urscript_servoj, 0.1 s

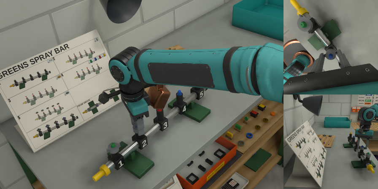R joints -21 -9 116 0 73 118, 520 176 116, 0 0 -100, 99 -12 0, 43. Base. Camera -133 446 782, 72 -33 -61, -49 -87 -10
servoj([-0.3661, -0.1575, 2.0177, 0.0005, 1.2805, 2.0560])
rq_move(155)
set_base([0.000, 0.000, 0.0000])

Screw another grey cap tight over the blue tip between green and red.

servoj([-0.3668, -0.1570, 2.0174, 0.0006, 1.2813, 2.0567])
rq_move(121)
set_base([0.000, 0.000, 0.0001])
